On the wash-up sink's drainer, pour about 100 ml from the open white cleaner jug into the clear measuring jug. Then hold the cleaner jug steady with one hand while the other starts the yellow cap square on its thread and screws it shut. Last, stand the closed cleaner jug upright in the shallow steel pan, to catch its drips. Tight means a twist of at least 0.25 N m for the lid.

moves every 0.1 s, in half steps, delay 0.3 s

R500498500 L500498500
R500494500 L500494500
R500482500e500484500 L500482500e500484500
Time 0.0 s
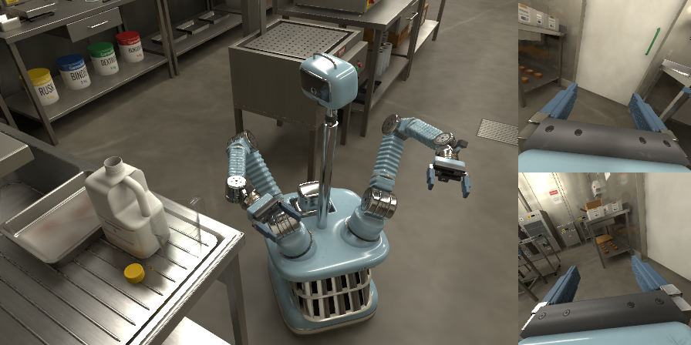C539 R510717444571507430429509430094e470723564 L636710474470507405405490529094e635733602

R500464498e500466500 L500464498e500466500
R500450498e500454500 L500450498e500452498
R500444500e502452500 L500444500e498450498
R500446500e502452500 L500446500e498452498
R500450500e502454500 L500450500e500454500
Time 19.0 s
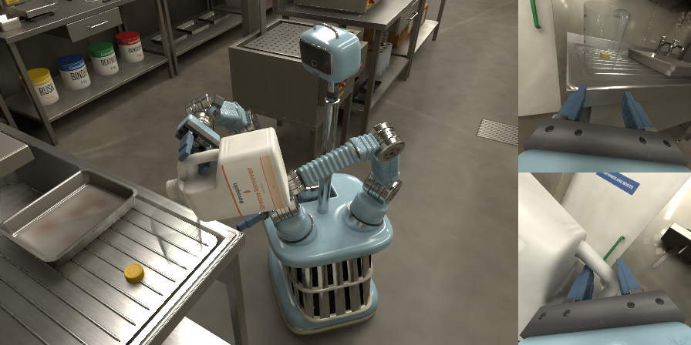C539 R457629410504500400432427497042e476679528 L468706442421510440440500580064e589680502

R494488503497500482500
R495488505497500480500
R499490504
hold
hold
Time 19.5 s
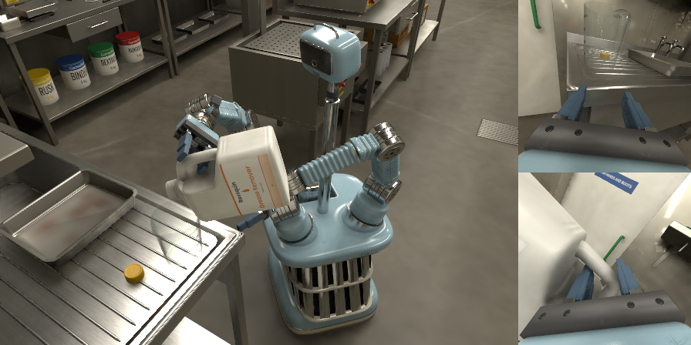C539 R456629410504499400430429498042e476679528 L468706442421510440440500580064e589680502

R503488504
R503488504498500488500
R498488502500500484500
R494490503499500480500
R495490505
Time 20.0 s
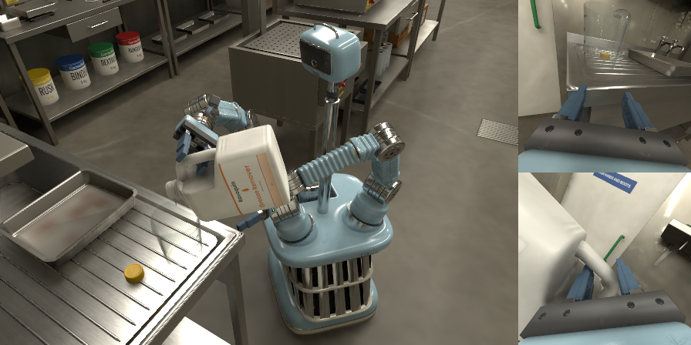C539 R456629410504499400428430498042e476679528 L468706442421510440440500580064e589680502

hold
hold
hold
hold
hold
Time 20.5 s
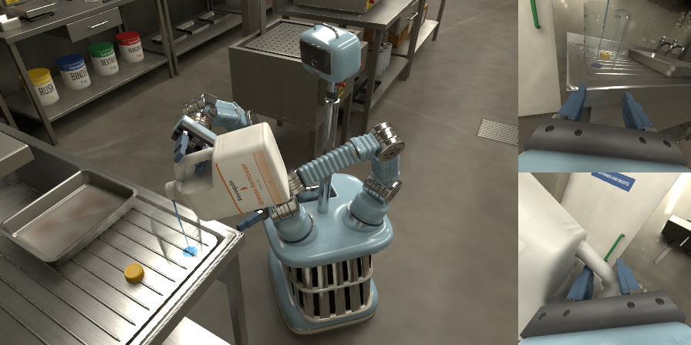C539 R454629410504499400426433497042e476679527 L468706442421510440440500580064e589680502

hold
R501488504498500488500
hold
hold
hold
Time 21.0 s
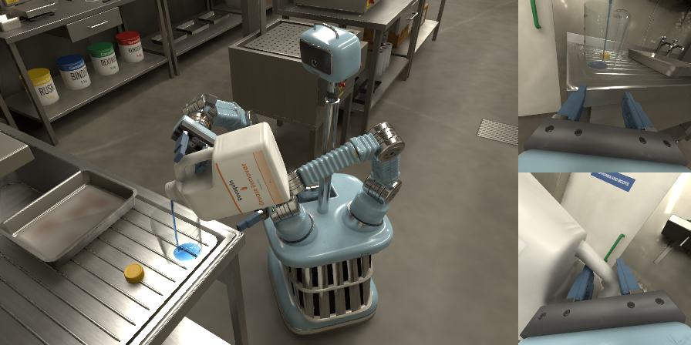C539 R454629410504499400426433497042e476679527 L468706442421510440440500580064e589680502

hold
R503490504498500488500
hold
hold
hold
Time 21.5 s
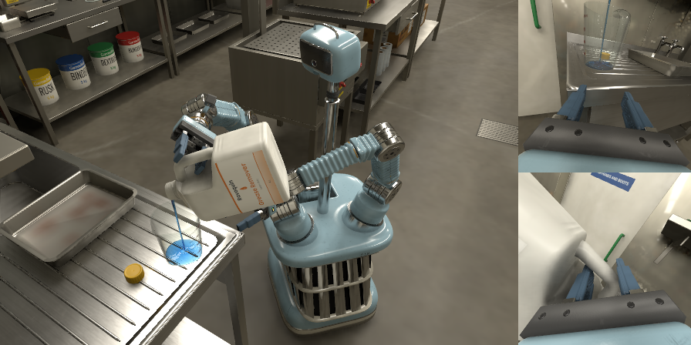C539 R454629410504500400425433497042e476678527 L468706442421510440440500580064e589680502

R501488504
hold
hold
R505488505497500492500
R517486506497500505500
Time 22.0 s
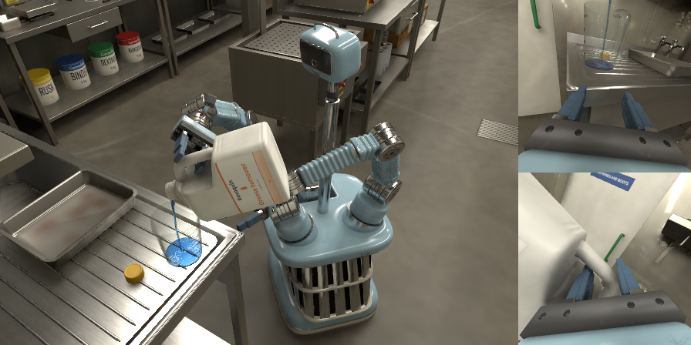C539 R454629410504500400425434497042e476678527 L468706442421510440440500580064e589680502

R531484505497500519500
R541484504498500527500e499502504
R539484506498500525500
R525484506498498510500
hold
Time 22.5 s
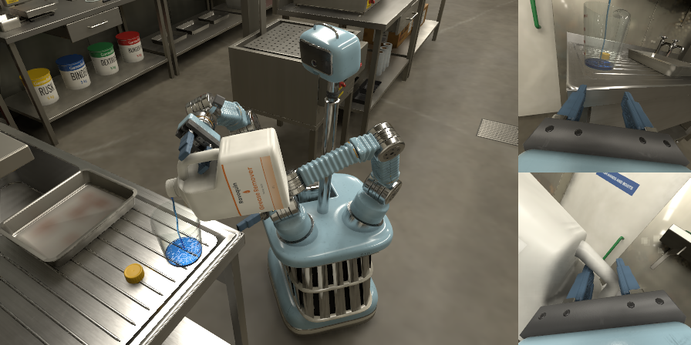C539 R458628410504499400435424498042e476678528 L468706442421510440440500580064e589680502

hold
R503488504
hold
hold
hold
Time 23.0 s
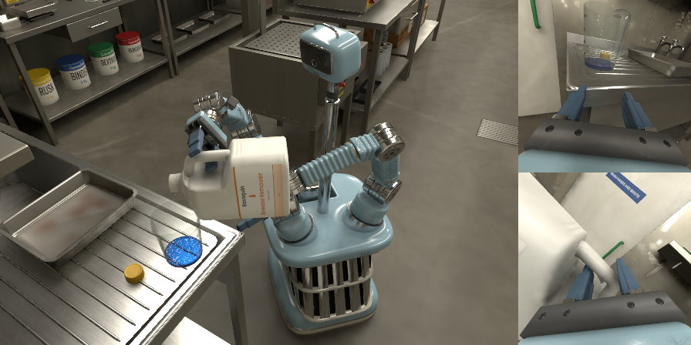C539 R462627410504500400445416498042e476679528 L468706442421510440440500580064e588680502

hold
hold
hold
hold
hold
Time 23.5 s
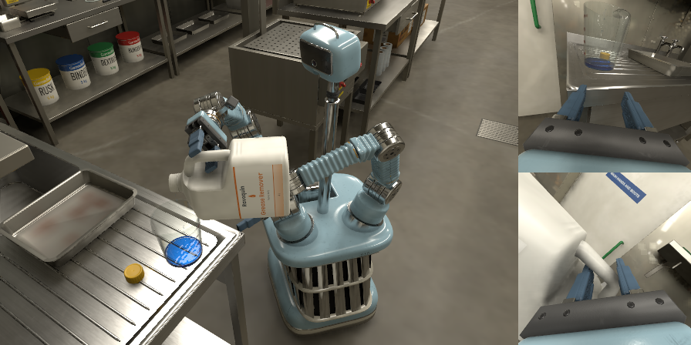C539 R462627410504500400445416498042e476679528 L468706442421510440440500580064e589680502

hold
hold
hold
hold
hold
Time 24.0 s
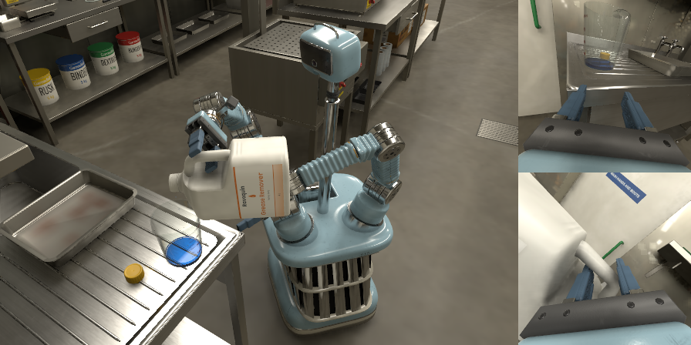C539 R462627410504500400445416498042e476679528 L468706442421510440440500580064e589680502

hold
hold
hold
hold
hold
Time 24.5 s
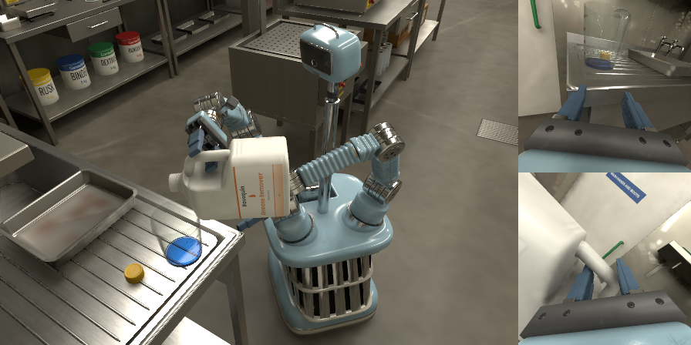C539 R462627410504500400446416498042e476679528 L468706442421510440440500580064e589680502

hold
hold
R490494501499500478500
R478498501499500466500
R472496502498500460500
